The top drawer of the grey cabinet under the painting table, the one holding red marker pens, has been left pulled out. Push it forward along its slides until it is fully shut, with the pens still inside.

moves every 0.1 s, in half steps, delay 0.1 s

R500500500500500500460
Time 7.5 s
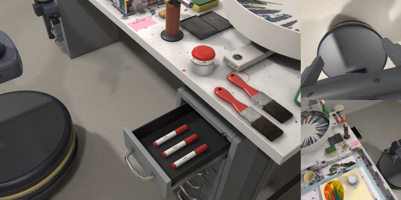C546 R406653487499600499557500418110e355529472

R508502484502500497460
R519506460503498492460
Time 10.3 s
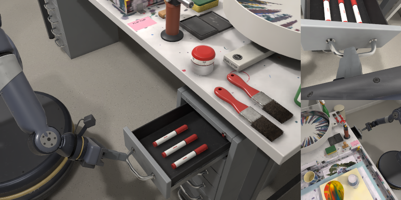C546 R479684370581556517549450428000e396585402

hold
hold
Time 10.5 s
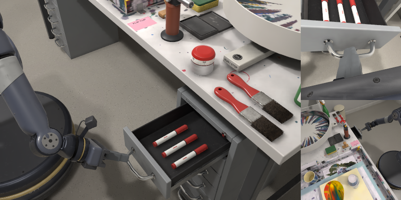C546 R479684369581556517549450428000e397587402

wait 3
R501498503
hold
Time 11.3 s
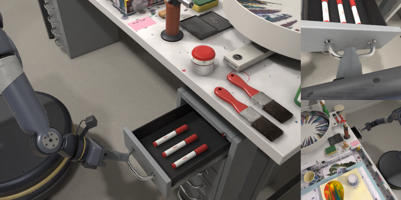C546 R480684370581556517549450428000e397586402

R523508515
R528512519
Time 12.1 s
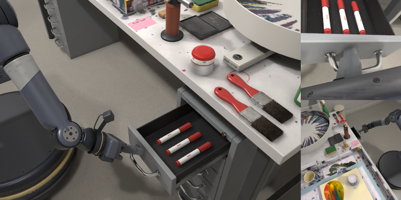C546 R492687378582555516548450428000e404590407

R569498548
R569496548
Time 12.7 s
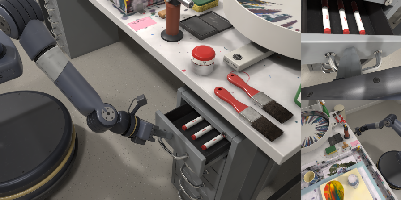C546 R514687393582555516548450428000e415595418

R561496545
R554496538
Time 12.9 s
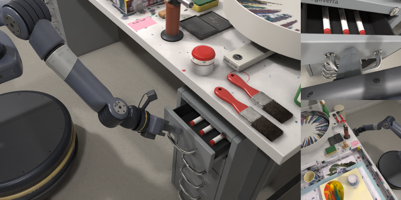C546 R521687397582555516548450428000e418598421

R544496531
R531496523
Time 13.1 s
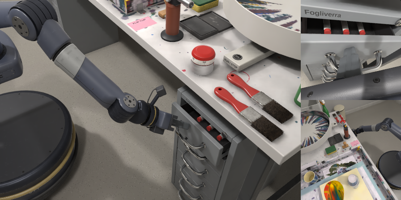C546 R527687402582555516548449428000e421601424

R522496517
R516496513
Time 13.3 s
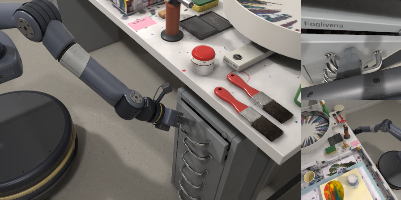C546 R531687404582555516548449428000e422603426

R512498510
R506500506
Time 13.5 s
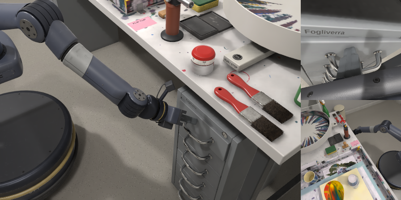C546 R533686406582555516548449428000e423604427

hold
hold
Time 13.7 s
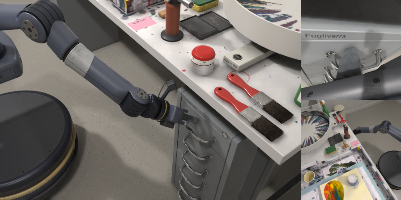C546 R534687407582555516548449428000e423605428

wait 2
R498498499
hold
R498496499
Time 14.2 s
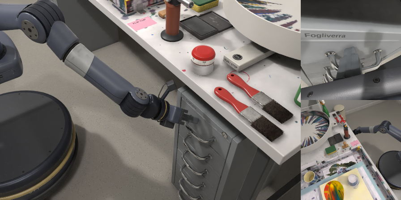C546 R534687406582555516548449428000e423605428

R498496499
hold
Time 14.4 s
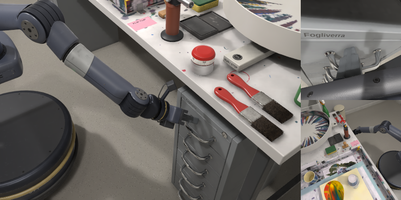C546 R534686406582555516548449428000e423605427

hold
R486492496500500500540
R471484490500500500540
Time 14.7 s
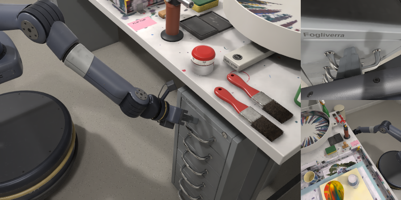C546 R533686406582555516548449428000e423605427

R450474481500500500540
R437468475500500500540
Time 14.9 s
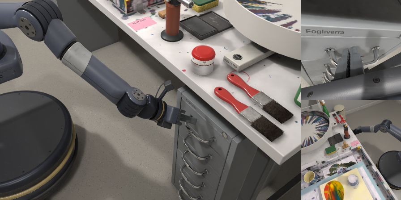C546 R531685405582555516548450428008e422601426

R429462470500500500540
R429462473500498500540
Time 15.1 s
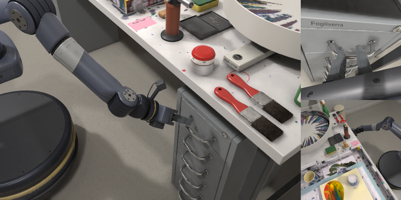C546 R524682402582555516548449428026e419594424

R437466475500498500540
R447474479500500500540
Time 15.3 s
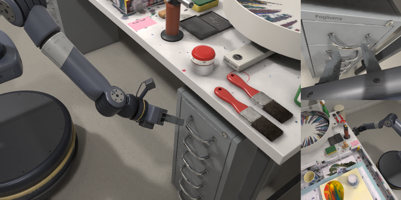C546 R516678399582555516548449428044e415587422

R461482486500500500540
R476486493500500500540
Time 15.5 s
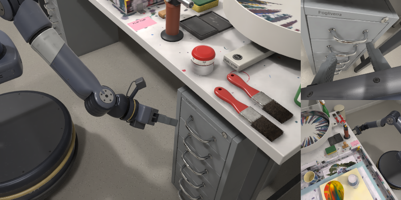C546 R510675396582555516548450428062e412583421

R488494497500500500540
hold
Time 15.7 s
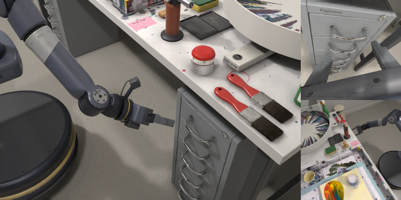C546 R507673395582555516548450428080e410581420

hold
hold
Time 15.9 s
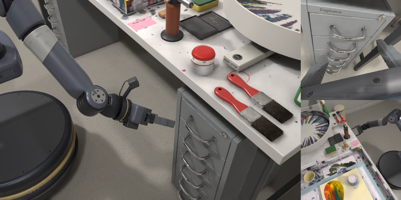C546 R507673395582555516548450428098e410580420

hold
hold
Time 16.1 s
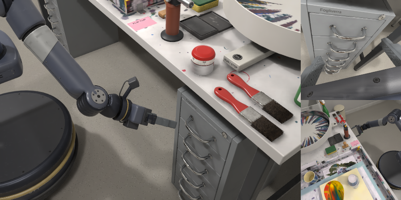C546 R507673395582555517548450428110e410581420

hold
R501498503
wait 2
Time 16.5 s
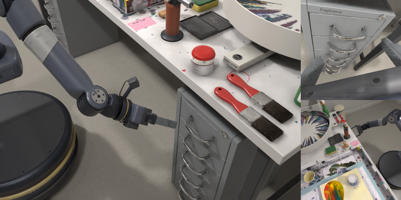C546 R507673395582555517548450428110e410581420

hold
hold
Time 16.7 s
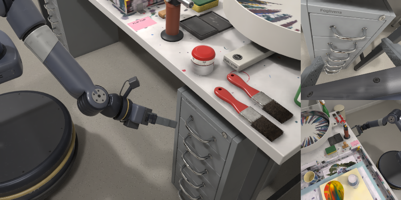C546 R507673395582555517548450428110e410581420

hold
hold
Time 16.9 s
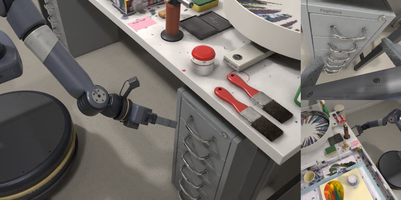C546 R507673395582555517548450428110e410581420

hold
hold
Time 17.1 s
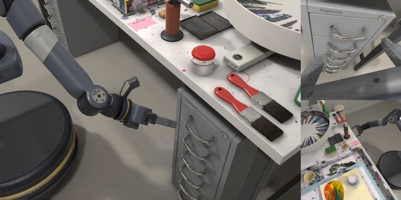C546 R507673395582555517548450428110e410581420

hold
hold
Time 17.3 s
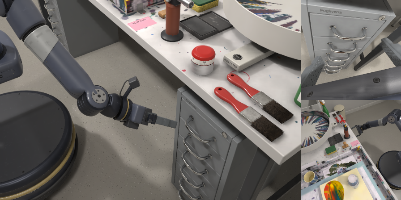C546 R507673395582555517548450428110e410581420

done
